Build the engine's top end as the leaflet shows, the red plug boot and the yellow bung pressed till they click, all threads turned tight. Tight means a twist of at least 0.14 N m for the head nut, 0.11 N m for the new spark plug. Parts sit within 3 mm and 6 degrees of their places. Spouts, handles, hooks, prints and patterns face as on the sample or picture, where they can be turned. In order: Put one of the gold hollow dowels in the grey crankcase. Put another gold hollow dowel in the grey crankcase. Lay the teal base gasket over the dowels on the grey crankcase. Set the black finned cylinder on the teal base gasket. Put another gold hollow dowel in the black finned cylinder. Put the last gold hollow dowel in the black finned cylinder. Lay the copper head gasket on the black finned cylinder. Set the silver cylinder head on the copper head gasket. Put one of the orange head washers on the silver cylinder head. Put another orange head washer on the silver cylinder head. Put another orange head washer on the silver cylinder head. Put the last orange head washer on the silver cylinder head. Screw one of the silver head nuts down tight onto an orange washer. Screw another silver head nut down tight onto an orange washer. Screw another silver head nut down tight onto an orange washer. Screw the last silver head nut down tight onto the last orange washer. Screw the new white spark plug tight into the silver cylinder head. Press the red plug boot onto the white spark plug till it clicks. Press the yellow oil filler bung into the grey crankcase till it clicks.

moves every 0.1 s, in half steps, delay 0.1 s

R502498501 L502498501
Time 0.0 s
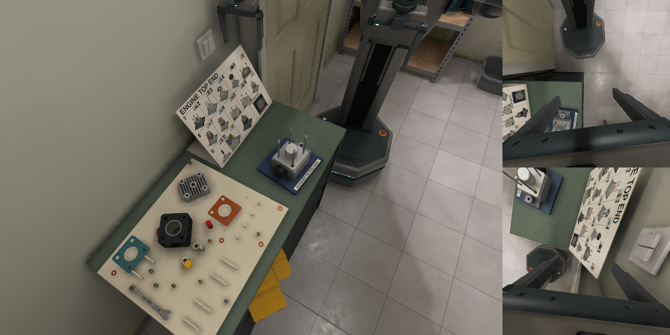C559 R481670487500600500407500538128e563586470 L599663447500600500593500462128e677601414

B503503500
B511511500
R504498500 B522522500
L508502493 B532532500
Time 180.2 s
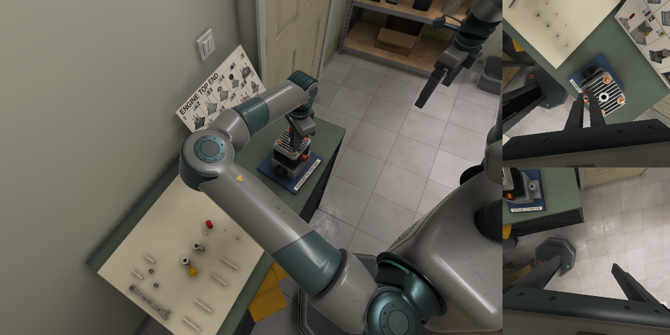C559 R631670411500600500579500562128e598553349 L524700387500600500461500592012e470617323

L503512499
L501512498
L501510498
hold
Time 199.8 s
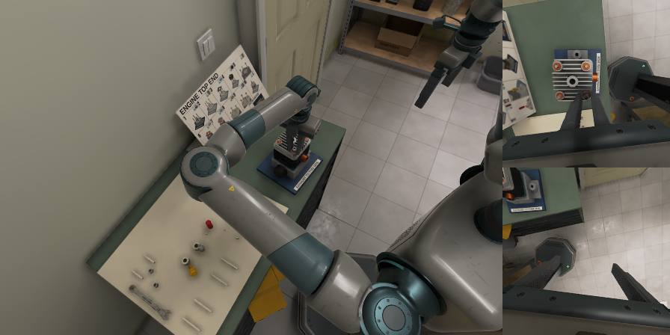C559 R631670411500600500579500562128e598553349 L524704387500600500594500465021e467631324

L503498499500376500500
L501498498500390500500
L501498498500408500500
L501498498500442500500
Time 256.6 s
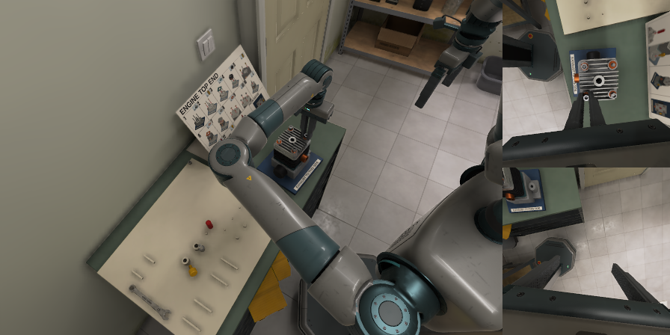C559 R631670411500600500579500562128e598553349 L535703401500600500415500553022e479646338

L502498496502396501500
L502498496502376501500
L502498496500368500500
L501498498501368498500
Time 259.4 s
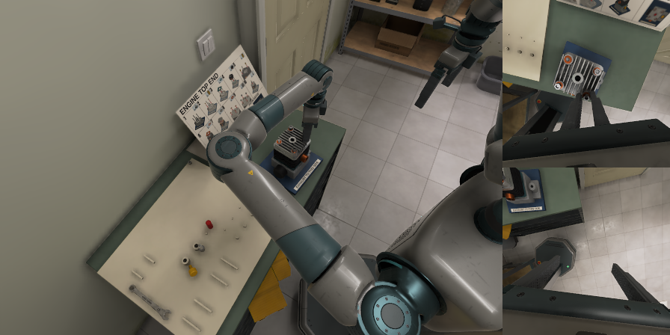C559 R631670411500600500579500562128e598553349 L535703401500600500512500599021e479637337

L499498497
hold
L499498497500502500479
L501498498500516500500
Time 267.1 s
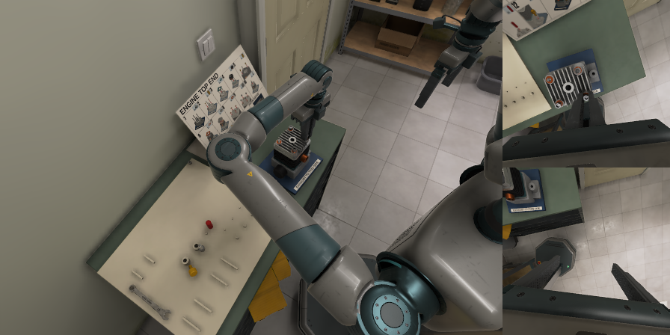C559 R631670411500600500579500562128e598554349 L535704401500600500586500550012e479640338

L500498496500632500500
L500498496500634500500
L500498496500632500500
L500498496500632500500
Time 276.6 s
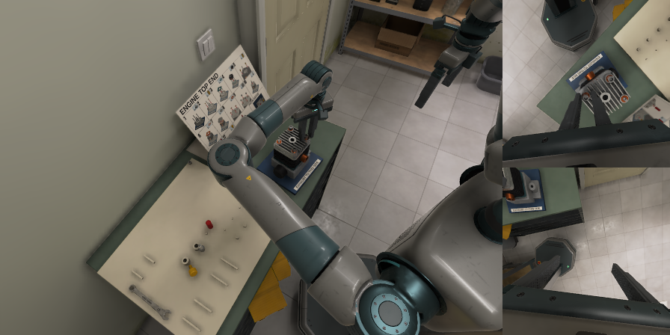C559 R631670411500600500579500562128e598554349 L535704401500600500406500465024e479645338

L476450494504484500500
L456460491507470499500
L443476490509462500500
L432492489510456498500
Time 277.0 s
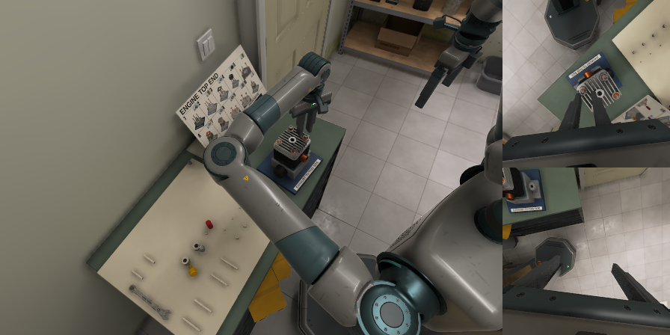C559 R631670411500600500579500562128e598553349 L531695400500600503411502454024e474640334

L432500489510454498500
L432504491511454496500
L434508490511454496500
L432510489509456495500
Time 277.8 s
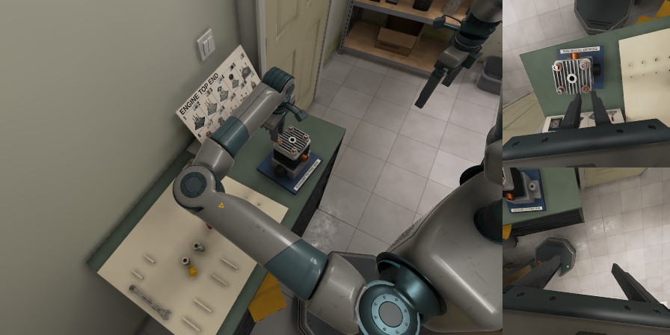C559 R631670411500600500579500562128e598553349 L506697397501599515449513415024e459644316

L432512489510454492500
L432512491510456492500e470514449
L433512492510456492500
L433512492509456489500
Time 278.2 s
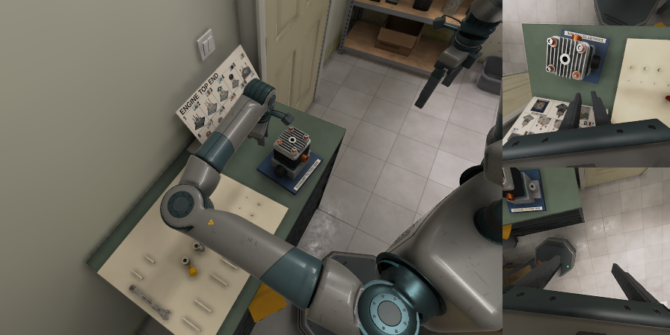C559 R631669411500600500579500562128e598553349 L496700396501598521471520406024e455647309

L434512490509456489500
L434512490510456487500
L433512492510456487500
L433512492510456487500
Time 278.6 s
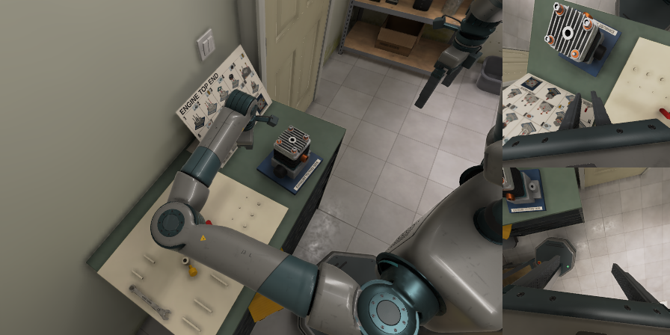C559 R631669411500600500579500562128e598554349 L482702395502596528503528404024e449651297

L433514492508456486500
L435514493508456486500
L434514494509456484500
L434514494509456484500
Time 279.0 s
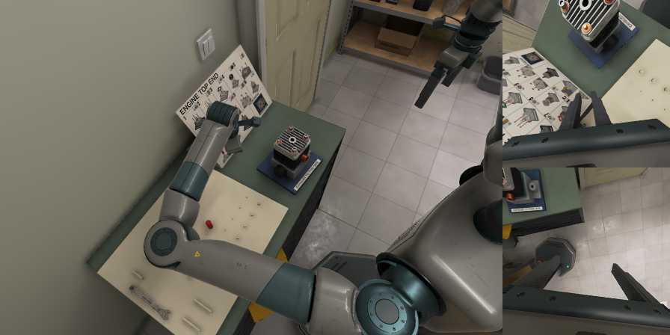C559 R631669411500600500579500562128e598554349 L470705393502594533531531410024e447655289

L434514494509458484500
L436518495509458484500
L435518497510458483500
L437518498508458482500
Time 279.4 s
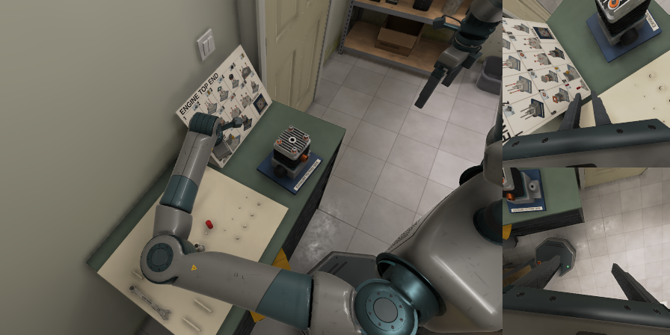C559 R631669411500600500579500562128e598554349 L460708393502593538553531421024e445658284

L436518500508458482500
L436520500506458481500
L437522502506458481500
L438524505506458481500
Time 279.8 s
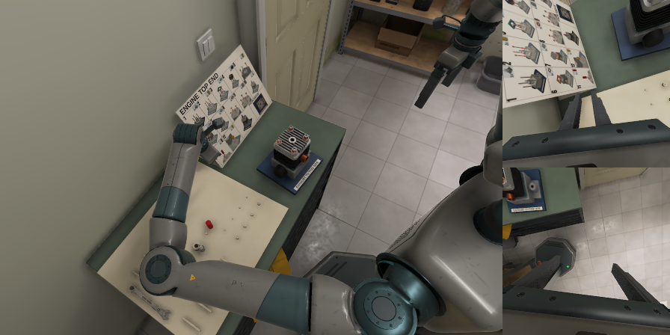C559 R631669411500600500579500562128e598554349 L447712393502590543577526442024e444662279

L439528508506458481500
L439530509505458480500
L440530512505458478500
L441536515505460478500
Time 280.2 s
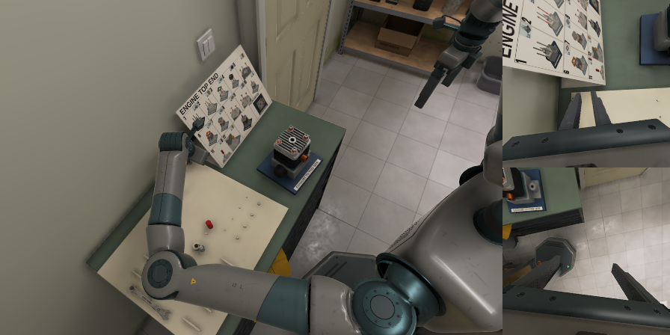C559 R631669411500600500579500562128e598554349 L435717394502589546592517464024e445666279

L442542517505460480500
L444554523502462481500
L450560528503466484500
L464562532503476488500
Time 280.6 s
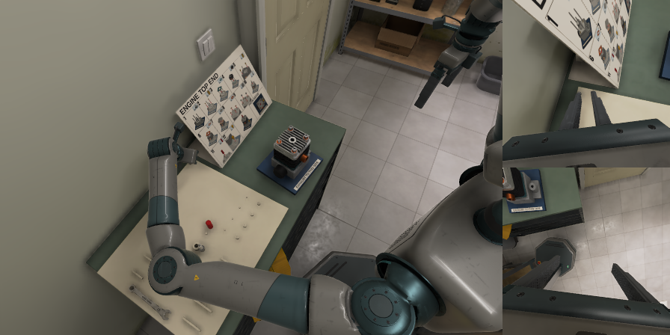C559 R631669411500600500579500562128e598554349 L426724397503587549599506484024e446669282

L475560530502486495500
L487552529501494498500
L495542522
L501526513
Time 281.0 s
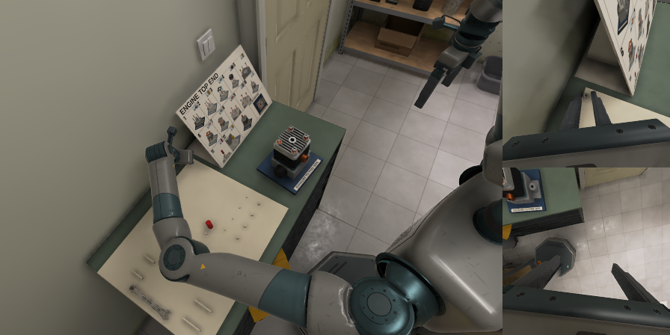C559 R631669411500600500579500562128e598554349 L420735403503587550600500495024e450675289

hold
hold
hold
hold
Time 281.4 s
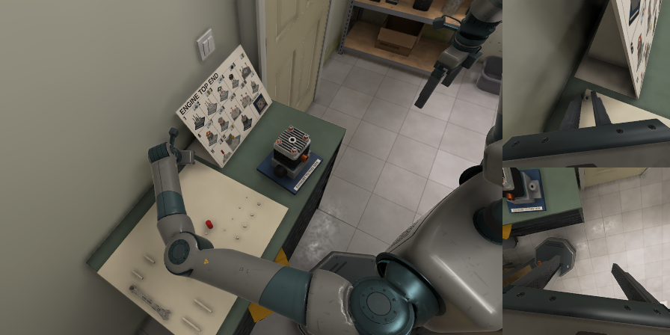C559 R631669411500600500579500562128e598554349 L420739405502587550600500496024e451676292

hold
L504496502
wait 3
L504504502
L503512503500502500500
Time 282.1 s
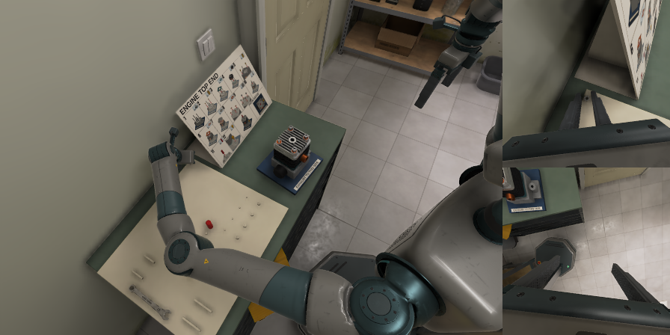C559 R631669411500600500579500562128e598554349 L420739405502587550600500496024e451676292

L503520503
L504522502
L504520500
L503514499
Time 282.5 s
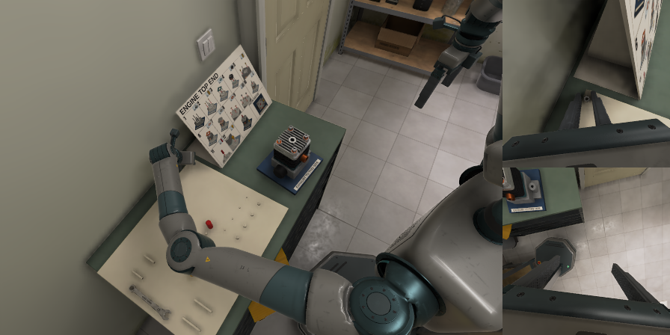C559 R631669411500600500579500562128e598554349 L420742405503587550600500495024e452677294

L503506499
hold
L503498499
hold
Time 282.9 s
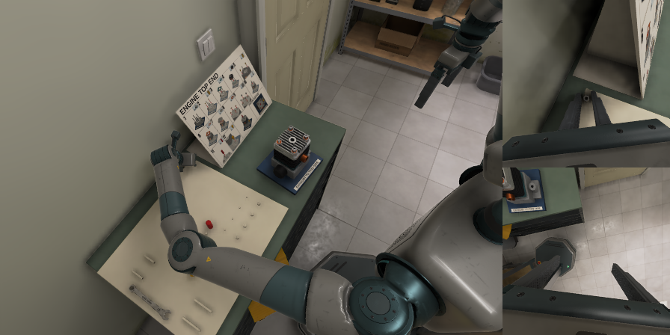C559 R631669411500600500579500562128e598554349 L420744406503587550600500495024e452679294

hold
L503496499500500500476
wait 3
L503498499
hold
L503488497
L503472493
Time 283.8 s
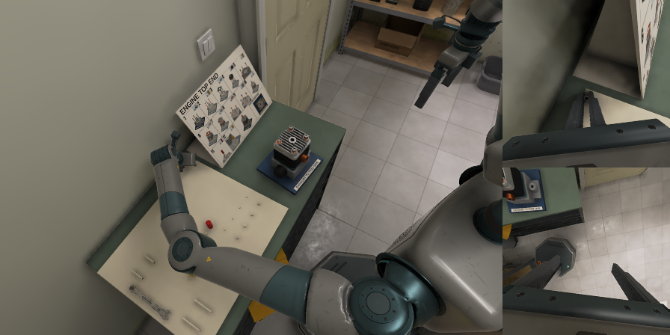C559 R631669411500600500579500562128e598554349 L420744406503587550600500495012e452679294

L512444483
L525416474500496500500
L550400463500490500500
L573400456500482500500
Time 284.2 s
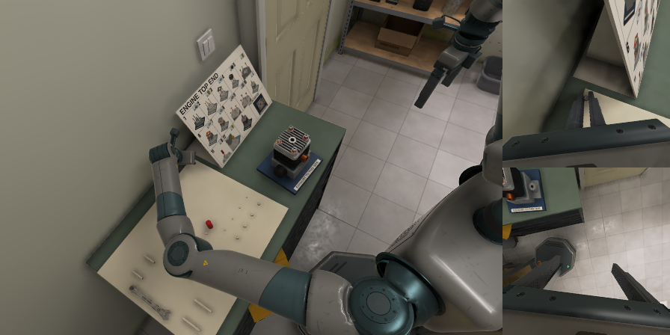C559 R631669411500600500579500562128e598554349 L422735403502587550600500496012e448673286

L595414455498474499500e476458441
L609426459499470497500
L617434470497466497500
L624440479497464497500
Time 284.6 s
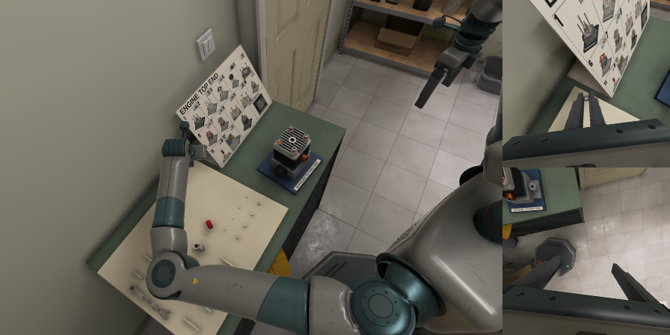C559 R631669411500600500579500562128e598553349 L435721396495587550600501510012e445668278

L626442489495462498500
L627444496496462498500
L626444502496460498500
L628446508496460498500
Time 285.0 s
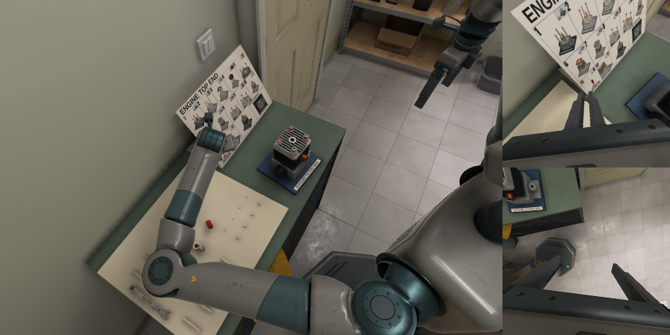C559 R631669411500600500579500562128e598553349 L459710393484588545594500534012e446663284

L627444511498460499500
L626446513497460501500
L626446513499460502500e552468622
L626448513499460502500e560448624
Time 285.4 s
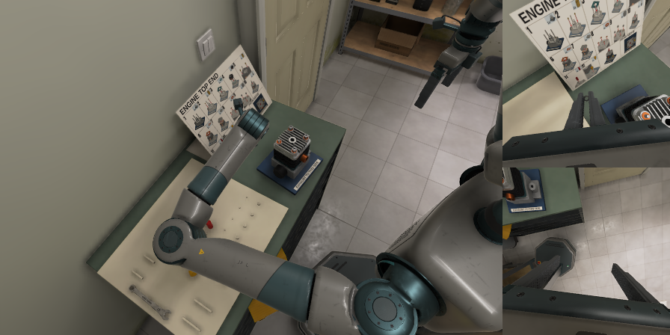C559 R631669411500600500579500562128e598553349 L478702395475588540585500553012e450660298

Re498502504 L621452513502460501500e563414614
L613460512502462501500e569388604
L599478510504466502500e567392585
L579498505504474502500e560422567
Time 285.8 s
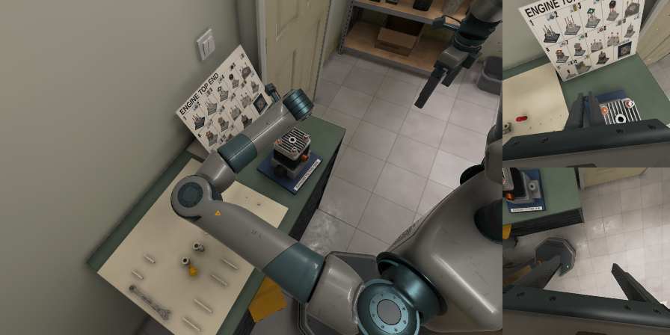C559 R631670411500600500579500562128e598553349 L502693398464587533567500574012e464642322

L554518502502482501500e543460546
L527534499e521492522
L510532498e507510510
hold
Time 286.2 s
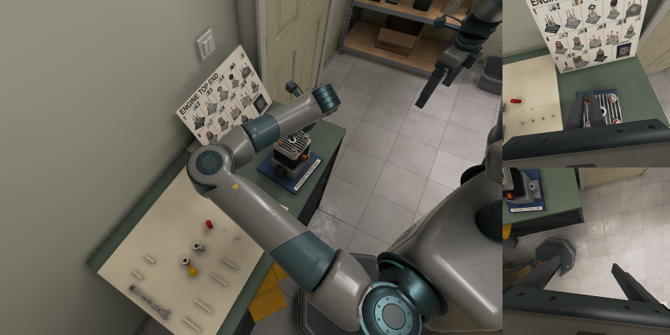C559 R631670411500600500579500562128e598553349 L511696399460587529559500581012e470637328

L501506498
hold
hold
hold
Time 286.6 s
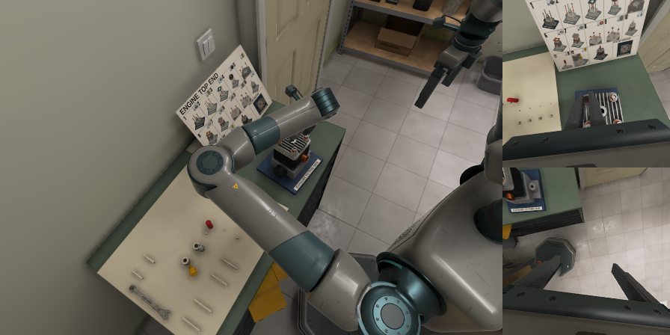C559 R631670411500600500579500562128e598553349 L510698398460587529559500580012e470638328

hold
hold
L497500497
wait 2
L502498496
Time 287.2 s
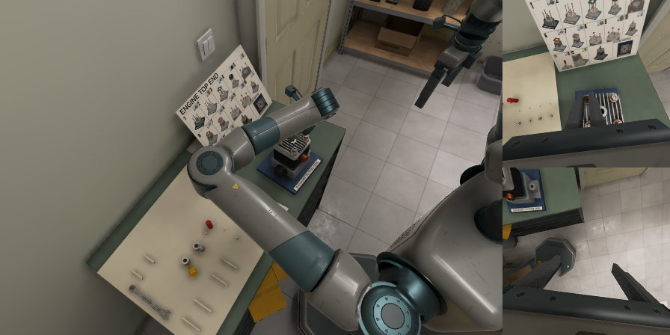C559 R631670411500600500579500562128e598553349 L510698398460587529559500580012e469638328

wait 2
L501502498
L503506497
L503512497
L503512497
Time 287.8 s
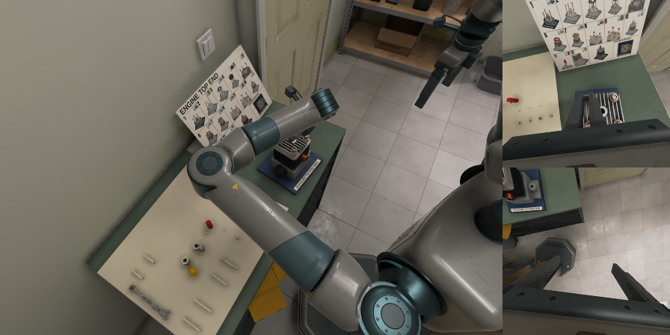C559 R631670411500600500579500562128e598553349 L510699398460587529559500580012e469638328

L501512498
L501510498
hold
hold
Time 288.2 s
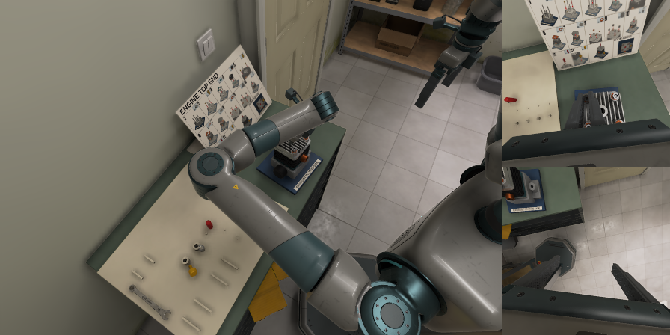C559 R631670411500600500579500562128e598553349 L510702398460587529559500580012e469640328

hold
hold
L501500498500500500510
hold
hold
